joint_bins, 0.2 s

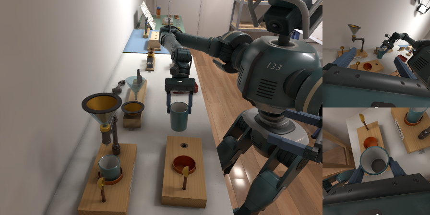R joints 97 57 -92 132 -95 55 23, 388 -81 187, 28 53 -80, 84 -54 -6, 67. L joints 8 40 43 125 -56 86 -25, 331 283 344, 40 -92 -7, -91 -40 6, 110. Torso joints 373. Base. Camera 796 559 669, -39 -75 -53, -90 44 3

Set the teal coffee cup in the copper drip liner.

113 109 123 129 97 113 135 131 128 128 128 128 128 128 128 255 128 128 128 128
